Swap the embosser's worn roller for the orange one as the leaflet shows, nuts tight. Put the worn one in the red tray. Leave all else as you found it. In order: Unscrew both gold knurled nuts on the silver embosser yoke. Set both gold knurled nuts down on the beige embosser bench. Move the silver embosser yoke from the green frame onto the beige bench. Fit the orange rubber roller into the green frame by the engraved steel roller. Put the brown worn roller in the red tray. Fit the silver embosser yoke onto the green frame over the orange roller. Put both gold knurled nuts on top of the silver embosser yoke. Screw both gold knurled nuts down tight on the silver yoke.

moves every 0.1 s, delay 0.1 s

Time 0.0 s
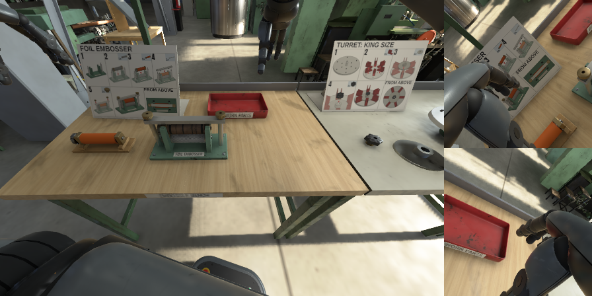C548 R528538365500600500527500596096t517487622i529606624m506607625r482607621e584517282 L401531335500600500473500404096t517513622i529394623m506393625r482393621e375545250

hold
B499500504
B496500516
B491500533
R497499498 L497500497 B487499549
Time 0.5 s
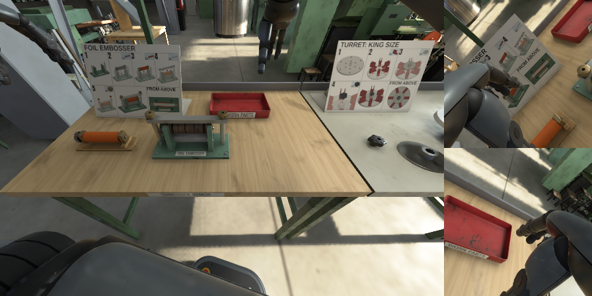C548 R528538365499600500527500596096t517487622i529606624m506607625r482607621e584517281 L401531335499600499473499404096t517513622i529394623m506393625r482393621e375545251

B485499560
B483499567
R500500500 B481499571
R501500500 L501499499 B481499571
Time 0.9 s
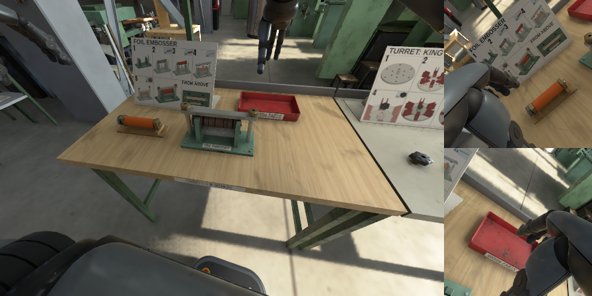C548 R528538365500600500527500596096t517487622i529606623m506607625r482607621e586517281 L401532334500600500473500404096t517513622i529394623m506393625r482393621e376545253

B482499567
B484499560
B487499548
L502500502 B491499534
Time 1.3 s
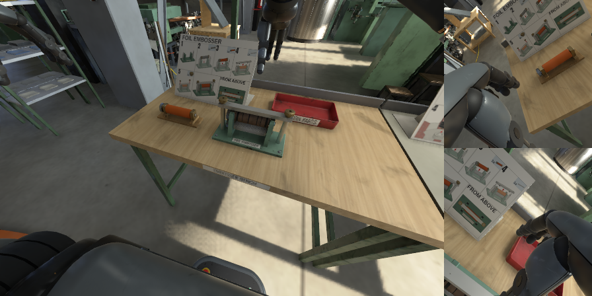C548 R528538365500600500527500596096t517487622i529606623m506607625r482607621e585517282 L401531334500600500473500404096t517513622i529394623m506393625r482393621e376545253

R503501501 B495500517
L504499502
R504501501
L502500501
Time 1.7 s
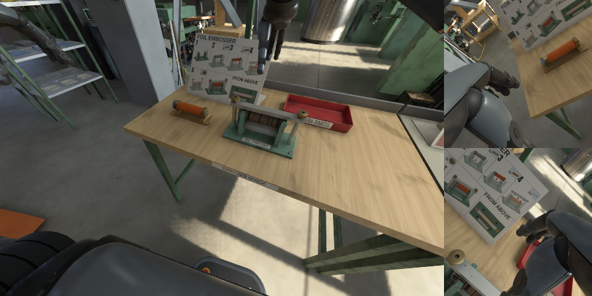C548 R528538365500600500527500596096t517487622i529606624m506607625r482607621e583517283 L401531335500600500473500404096t517513622i529394623m506393625r482393621e375545250

hold
hold
hold
R500500500
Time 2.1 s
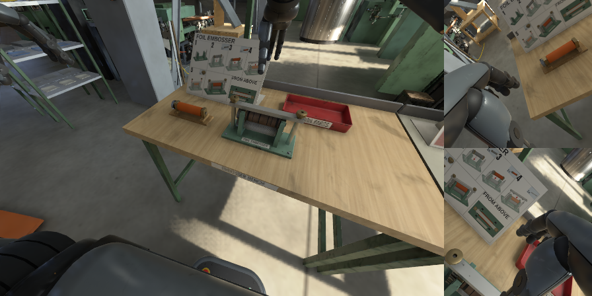C548 R528538365500600500527500596096t517487622i529606623m506607625r482607621e584517282 L401531335500600500473500404096t517513622i529394623m506393625r482393621e375545250

hold
hold
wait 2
L501501501
L502502502500500499500
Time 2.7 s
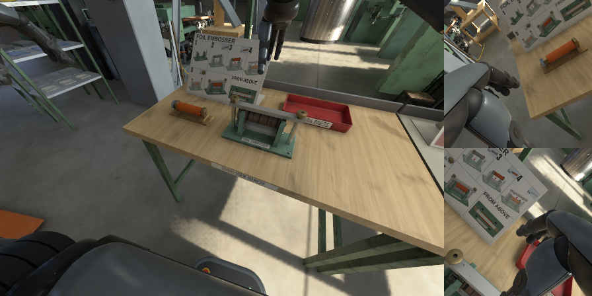C548 R528538365500600500527500596096t517487622i529606624m506607625r482607621e584517282 L401532335500600500473500404096t517513622i529394623m506393625r482393621e375545250

L504503504500501499500e500503504
L506505505500502498500e500505507
L507506507500502498500e500506508
L509507509499502497500e500507508
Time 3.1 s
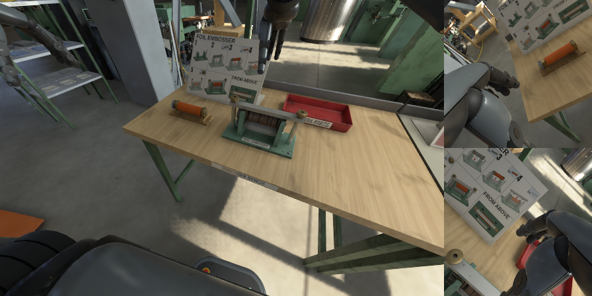C548 R528538365500600500527500596096t517487622i529606624m506607625r482607621e584517282 L403533337502600500471500404096t517513622i529394623m506393625r482393621e375546251

L512508510499502497500e501505511
L514509512500502497500e501506512
L516510513500503496500e501508513
L519510514500504496500e502507516
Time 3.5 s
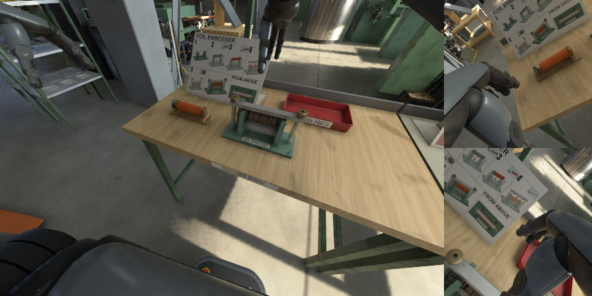C548 R528538365500600500527500596096t517487622i529606623m506607625r482607621e583517282 L408536341506600499468501405096t517513622i529394623m506393625r482393621e375549255

L521511514500504496500e502509516
L524509515500504497500e503507518
L527509515499505497500e504505519
L529509515499505497500e505505521
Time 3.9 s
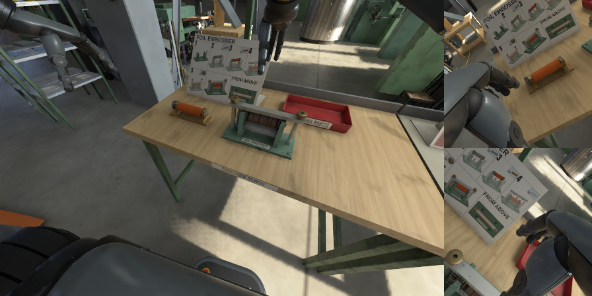C548 R528538365500600500527500596096t517487622i529606623m506607625r482607621e584517282 L418541347511599497462502408096t517513622i529394623m506393625r482393621e376552262

L532507515500505497500e505504520
L534507514500506498500e506501521
L535506513500506498500e507500521
L535505513500505498500e508500522
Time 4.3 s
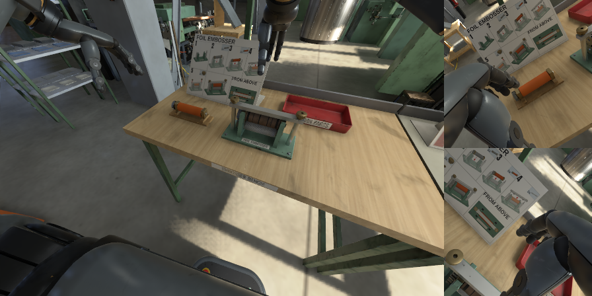C548 R528539365500600500527500596096t517487622i529606623m506607625r482607621e584517282 L432545354514599495454502411096t517513622i529394623m506393625r482393621e378553272

L536504512500505499500e509500523
L536502510501505500500e509496521
L535502508501505500500e509494519
L535501506501505500500e509492517
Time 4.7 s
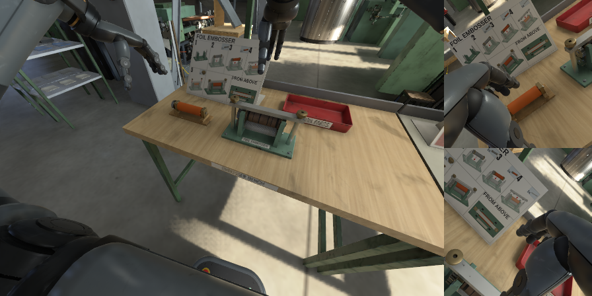C548 R528538365500600500527500596096t517487622i529606623m506607625r482607621e584517282 L447546358514599494448502415096t517513622i529394623m506393625r482393621e382551281

L534501505501504501500e510492518
L532500504501504501500e510492517
L530500504501504502500e510488515
L527500503501503502500e509487512
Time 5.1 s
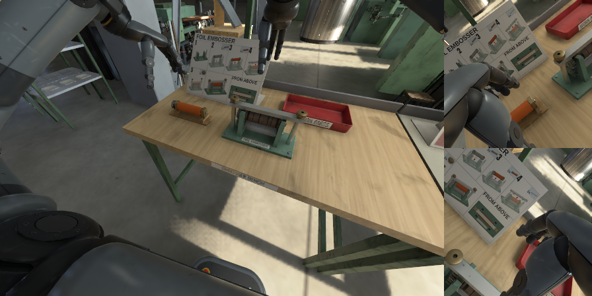C548 R528538365500600500527500596096t517487622i529606623m506607625r482607621e584517282 L461547360511599493442501418096t517513622i529394623m506393625r482393621e386547289

L524499502502502502500e507484507
L522499502502501502500e507483506
L519499501502501502500e506486505
L516499501502501502500e506486504
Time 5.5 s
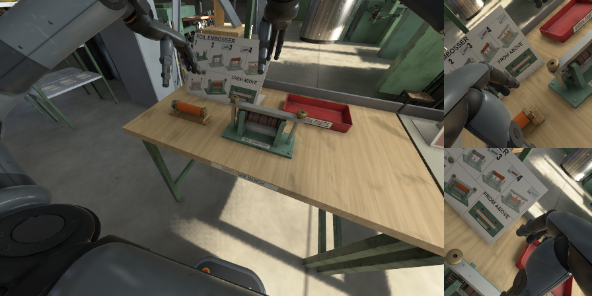C548 R528538365500600500527500596096t517487622i529606623m506607625r482607621e583517282 L471546362507600495440500420096t517513622i529394623m506393625r482393621e390540293

L514499501502501502500e506485503
L512498501501500502500e505486502
L510498500501499502500e504488501
L508498500502499501500e503489499
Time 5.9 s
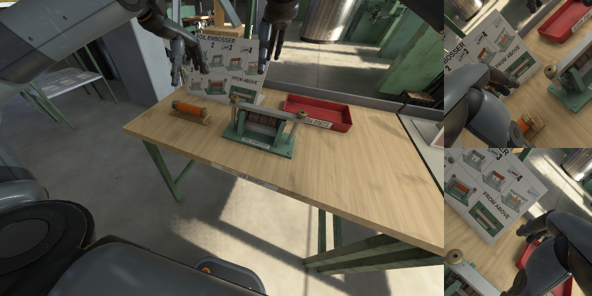C548 R528538365500600500527500596096t517487622i529606623m506607625r482607621e584517282 L477546362503600497440499420096t517513622i529394623m506393625r482393621e393534295

L506499500502500501500e502490498
L505499501501500501500e503491500
L504499501501500501500e503492500
L503499500501499501500e502493499
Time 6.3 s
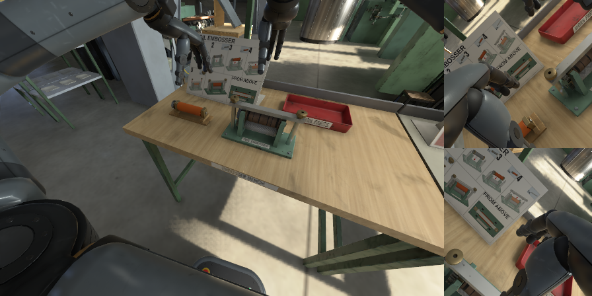C548 R528538365500600500527500596096t517487622i529606623m506607625r482607621e584517282 L479546363501600499440500420096t517513622i529394623m506393625r482393621e394530295

L503499500501499501500e501495499
Le501496499
L501499500
hold
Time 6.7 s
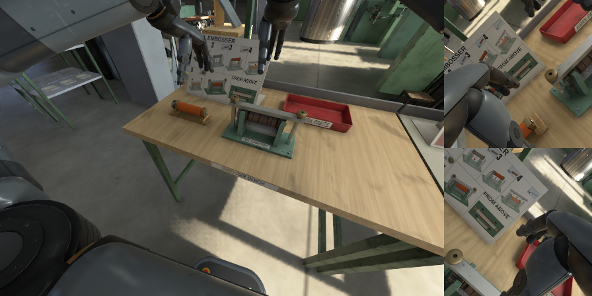C548 R528538365500600500527500596096t517487622i529606623m506607625r482607621e584517282 L480545363500600500441500420096t517513622i529394623m506393625r482393621e395527295

hold
hold
R507503496500498500500t500504501i500496501m500496500r500496500 L509502502500501500500t500496501i500504501m500504500r500505500
R515506492500495500500t500509502i499491501m500490500r501490500 L519504505500502500500t500491502i499509501m500510500r501510500
R528510486500492500500t500511501i499489501m500488500r501488500 L535507509500504500500t500489501i499511501m500512500r501512500
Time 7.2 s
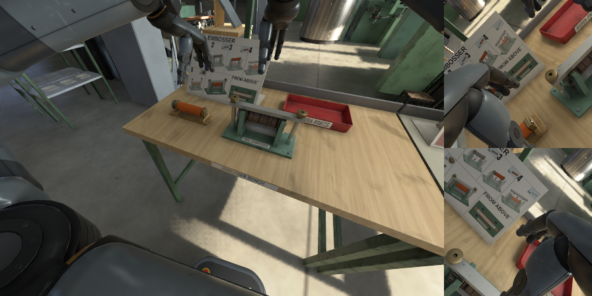C548 R529538365500600500526500597096t517488622i529605624m506606625r482606621e585518282 L481545363500600500440500420096t517512622i529395624m506394625r482394621e396527296

R539514481500489500500t500512501i499488500m500488500r501489500 L548509512501505500500t500488501i499512500m500512500r501512500
R546517477500487500500t500512500i499488500m500488500r501488500 L553512513501506500500t500488500i499512500m500512500r501512500e534503532
R547518475499486500500t500511500i499488500m500488500r501488500 L550513512501506500500t500488500i499512500m500512500r501512500
R543519476499486500500t500511500i499490500m500488500r501489500 L536518509501504500500t500488500i499510500m500511500r501511500
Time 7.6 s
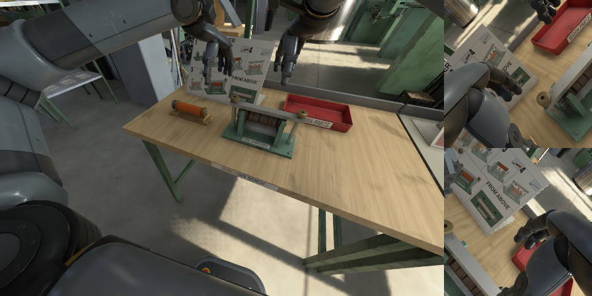C548 R544544357500600501510499599073t517502624i528590625m506592625r483592621e602523272 L499549368500600500435500424072t517498624i528410625m506408625r483409621e407529308

R537520479499488500500t500511500m500497500r501494500 L521523506500502500500t500489500m500503500r501506500
R525523485499491500500t499500500i500499500m500499500r500499500 L508520503t499500500i500501500m500501500r500501500
R515524491499495500500t500502500i500499500m500498500r500498500 L501515501t500501500i500501500m500501500r500501500
R507520496500498500500t501513498i499491499m500493499 L499508500t501485498i499510499m500507499
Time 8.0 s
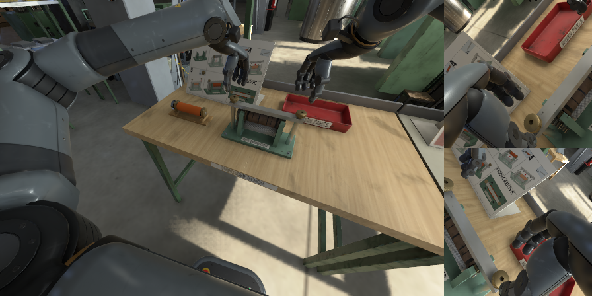C548 R559553348500600500493500600052t517513624i527581625m506583625r484582621e615531258 L510557371499600500432499427052t517486624i527419625m506417625r484419621e415532314

R502513499t500501500i500499500m500498500 Lt500499500i500501500m500502500
R500507500t500508499i500496500m500497500 Lt500492499i500504500m500503500
Rt499494500i500504500m500502500 Lt499507500i500495500m500499500
Rt500496500m500501500
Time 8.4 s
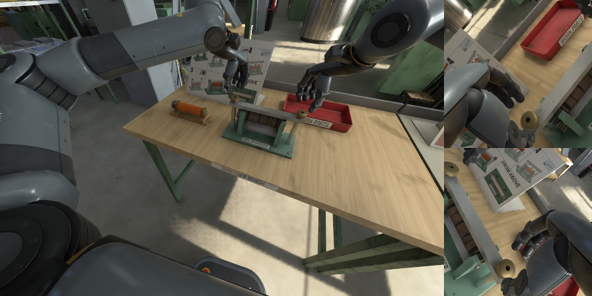C548 R561559347500600501491499600044t517518623i526577625m506579624r484580621e618534256 L510559371500600500432500427044t517482623i526423625m506420624r484419621e414533314

Lm500499500
R500500500 L500500500
R501504501 L502504501500501500500
R501509503499500500500 L503510502
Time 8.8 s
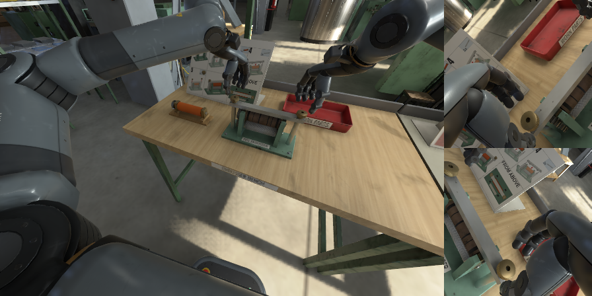C548 R561560347500600500491500600049t517514623i527579624m506580624r484580621e618534256 L510559371500600500432500427049t516486623i527420624m506420624r484419621e414533314

R500515504 L503516504
R500518504 L503519504
R499517502 L501517502
R500512503 L500512501
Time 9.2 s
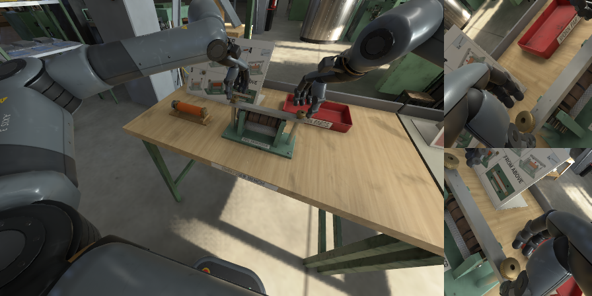C548 R562565349500600499491501600049t517514623i527580624m506580624r484580621e618536256 L511565372500600500431500428050t516486623i527420624m506420624r484420621e415536315

R506507515 L502507504
R512504527 L506504508
R511502527 L508502511
R506501522 L510502510
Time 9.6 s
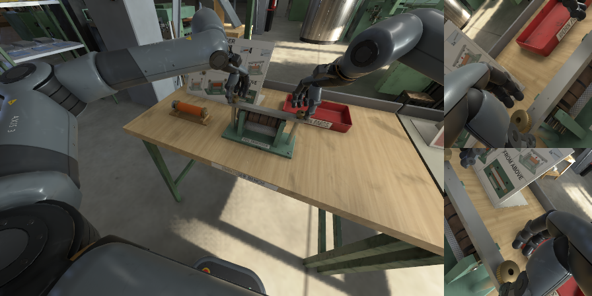C548 R564569355500600499491501600056t517507623i527580624m506580624r484580621e617538260 L513569374500600500431500428050t516486623i527420624m506420624r484420621e416538317

R496501517t502512500 L512501505t501499500
R488500512t504513500 L515501502t501493500
R482500505t505511500 L517501503t502489500e513498505
R480499498t508508500 L515501508t501486500
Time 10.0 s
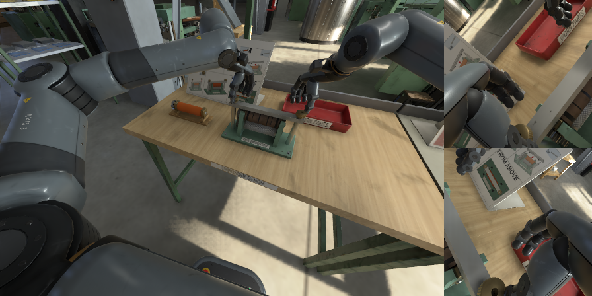C548 R564569362500600499491501600052t511511623i527580624m506580624r484580621e614539265 L517569376500600500431500428060t517496623i527420624m506420624r484420621e421538319

R480500491t510502501 L507500513t499485500
R485500485t508496501 L498500514t498489500
R494500483500500500500t505491502 L491499513
R503500484t501489501 L486500510t496499500
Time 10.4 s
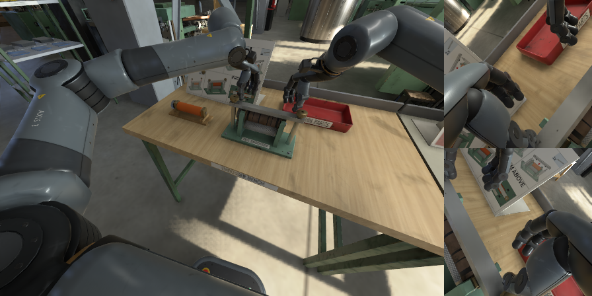C548 R557569359500600499491501600039t520525622i527580624m506580624r484580621e613538265 L521569380500600500431500428044t520481623i527420624m506420624r484420621e426537320

R510500490t498490501 L483501505t496504500
R516500495t496490501 L482501500t495508501
R518500502t494492500 L485501493t496513501
R520500508t490496500 L491501487500500500500t498517502
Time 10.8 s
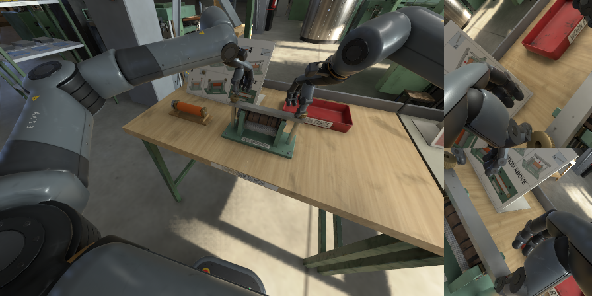C548 R560568355500600500490500600050t527513624i527580624m506580624r484580621e616538261 L516569383500600500431500428035t517472622i527420624m506420624r484420621e423538319

R516501513t489503500 L501502484t501518501
R510500516t489511500 L510501484t504515501
R500500517t493517500 L517501488t507509500
R491500513t499519500 L519501494t509500500
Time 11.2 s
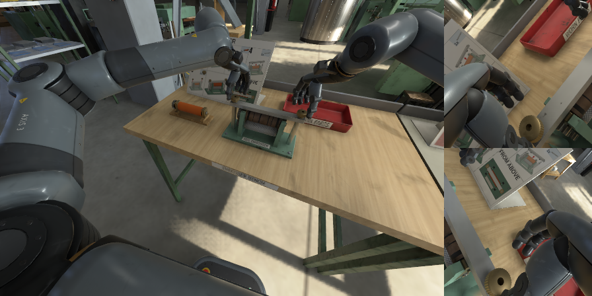C548 R565568359500600499491501600065t514499623i527580624m506580624r484580621e615539263 L514569378500600501431500428057t509493623i527420624m506420624r484420621e419538318

R483500506t503517500 L518501500t508493501e514498506
R480500498t507513500 L514500506t505489500e515497506
R481500491t508507500 L507499511t502488500e511498504
R485500486t508499501 L499500513t500490500
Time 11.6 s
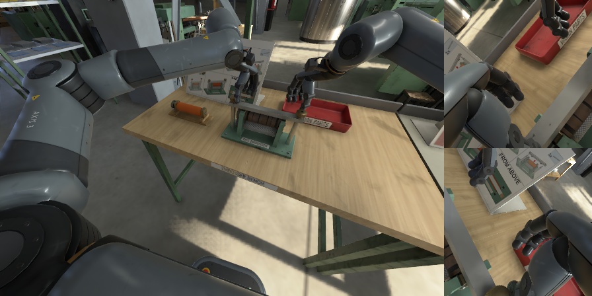C548 R561569362500600500490500600041t509522622i527580624m506580624r484580621e612538266 L521569377500600500431500428058t520495623i527420624m506420624r484420621e424537320

R493500483t507492502 L491499513t498493500
R502501484t505487502 L485499510t495496500
R510501489t502484502 L481500506t493500500
R516501494t497481502 L480502500t492506501
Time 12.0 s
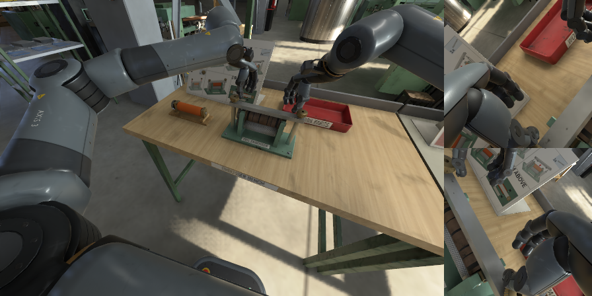C548 R557568356500600500490500600035t522528622i527580624m506580624r484580621e614538263 L519568382500600500431500427042t524478623i527420624m506420624r484420621e425537320

R519501501t494483501 L483502493t492512501
R521501507t492485500 L490503487t494518502
R519501512t489494500 L502502483t498520501
R513501516t489505500 L512501484t501516500
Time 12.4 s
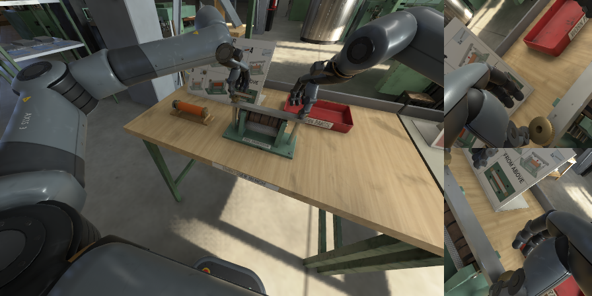C548 R563568356500600499491501600062t528501623i527580624m506580624r484580621e617538261 L513568381500600501431501427043t512479623i527420624m506420624r484420621e421537318

R504501517501500500500t489512500 L518501489t505509500
R493500516t490518500 L520502495t507501501
R483500508t497518500 L517502502t507495501
R478500501t503517500 L512501508t504491501
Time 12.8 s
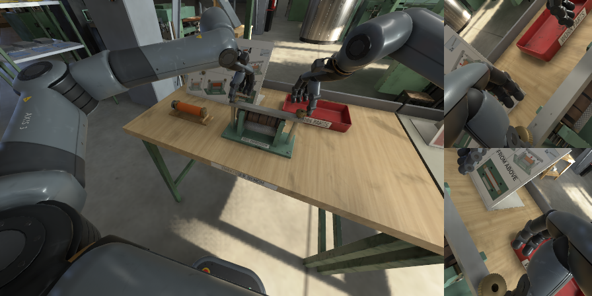C548 R564568361500600500491500600062t510502622i527580624m506580624r484580621e614539265 L518569376500600501431500428063t514500623i527420624m506420624r484420621e421537319

R479500492t507514500 L505499511t502489500
R481500486t512507501 L497499513t500489500
R488500483t513497502 L489499513t499492500
R498501483t510489503 L484499510t495495500
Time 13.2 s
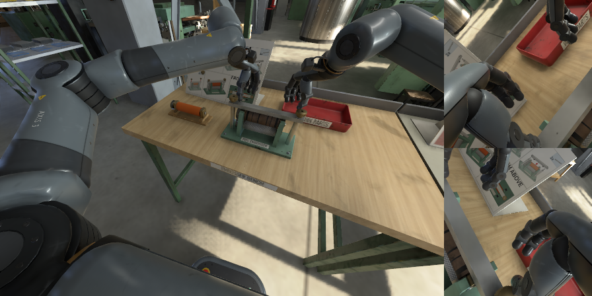C548 R558568359500600500490500599034t509529620i527580624m506580624r484580621e612538265 L521569380500600500431500427052t522489624i527420624m506420624r484420621e425538320

R509502487t506484503 L482500505t493501500e488498495
R515502490t501480503 L481502499t492507500e484497493
R513502485t496478502 L484502492t493513501
R509502479t494481501 L492502486t496517501
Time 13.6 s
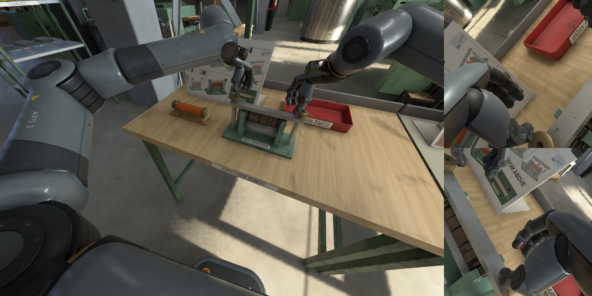C548 R559568355500600500491500600040t526523623i527580624m506580624r484580621e616538261 L516568383500600501432501427036t518473622i527420624m506420624r484420621e423537319

R505500483t494489500 L502501482t499516501
R502499492t495501500 L507500481t503512500
Rt496507500 L502500480t507507500
Rt498508500 L494499481t508500500
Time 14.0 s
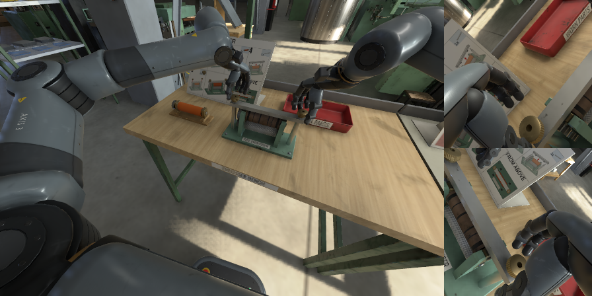C548 R562568349500600500491500600058t519505624i527580624m506580624r484580621e619538256 L514569378500600500431500428056t509493623i527420624m506420624r484420621e419537318

L492499487t505496500
R499500500 L495500494t502494500
R498500501 L497500499t500494500
hold
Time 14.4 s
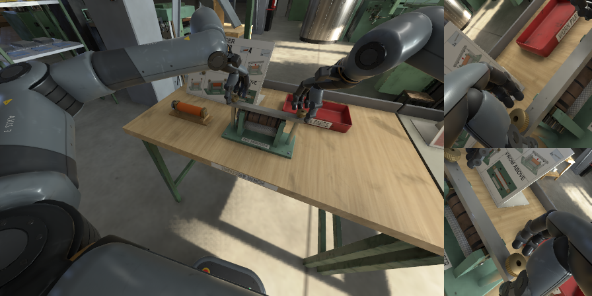C548 R562568349500600500491500600051t517513624i527580624m506580624r484580621e619538256 L512569372500600501431500428054t517491623i527420624m506420624r484420621e414537315

hold
R500500499
hold
hold
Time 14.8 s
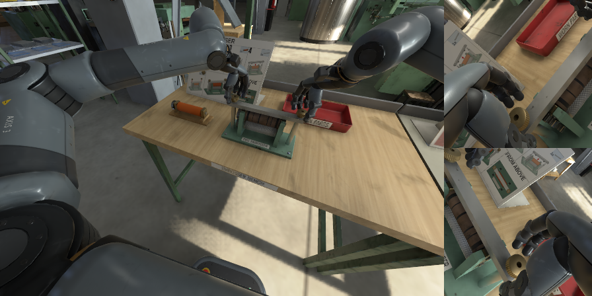C548 R561568349500600500491500600050t517513624i527580624m506580624r484580621e618537256 L511569372500600500431500428051t517487623i527420624m506420624r484420621e414537315

R507501515 L503500504
R512501529 L507501509
R510501530 L509502512
R505501523 L509502510
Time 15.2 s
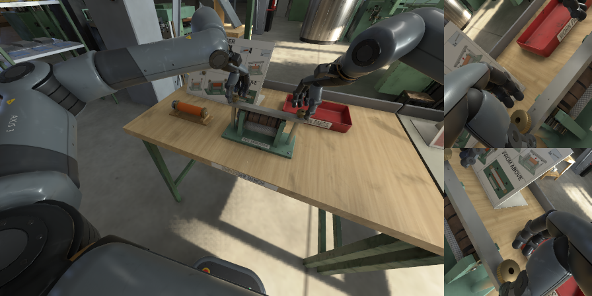C548 R564568355500600499491501600056t517507624i527580624m506580624r484580621e617539260 L513568374500600500431500428051t517487623i527420624m506420624r484420621e416537317

R496501516t502512500 L511501505t500498500
R488500511t505513500 L515501502t501493501
R482500505t507512500 L517501504t501489501
R480500499t509509500e495494505 L514502509t500486501
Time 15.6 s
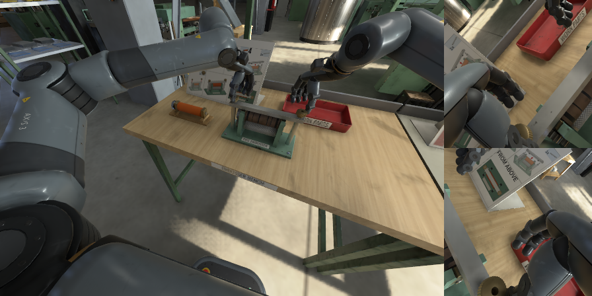C548 R564568362500600500490500600052t511511623i527580624m506580624r484580621e614539265 L517569376500600500431500428059t517496623i527420624m506420624r484420621e421538319

R480501491t511503500 L507501513t499486500
R485501485t509496501 L498500514t498490499
R494500483t505492501 L491499513t497495499e499497499
R503500485t501490501 L486500510t496500499
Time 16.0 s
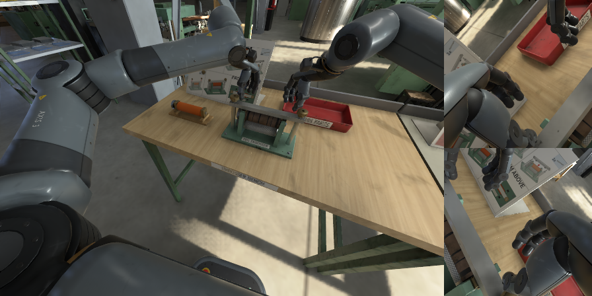C548 R557568359500600500490500600039t521524622i527580624m506580624r484580621e613537265 L521569380500600500431500427044t520480624i527420624m506420624r484420621e426538321

R510500490t498491501 L482500506t495504500
R515500496t496492501 L481501500t495508501
R518500502t495492501 L485502493t496513501
R520500507t489495500 L491502487t498516502
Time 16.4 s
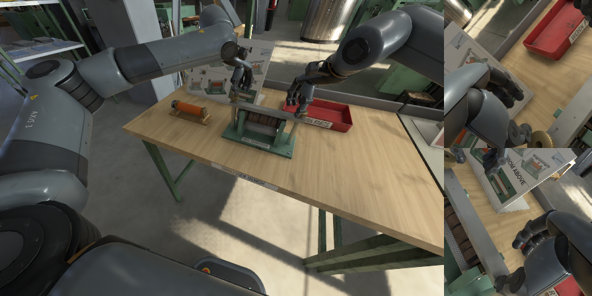C548 R560568355500600500491500600049t527515624i527580624m506580624r484580621e616537261 L515568383500600501431501427036t516473622i527420624m506420624r484420621e422537319

R518501513t487501500 L502502484t501516501
R513501517t486509500 L512501485t504512501
R502501518t491516500 L517501489t506507500
R490501514t498518500 L519501495t508499501
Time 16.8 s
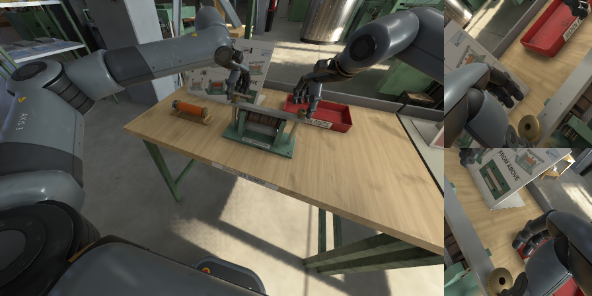C548 R566568359500600500491500600064t515499623i527580624m506580624r484580621e615538263 L514568378500600501431500428057t510494623i527420624m506420624r484420621e419537319

R483500506t502516500 L517501501t507492501
R480500498t505510500 L513500507t504489501
R481500491t507504500 L506500511t502486500
R486501486t507496501 L499500514t499487500
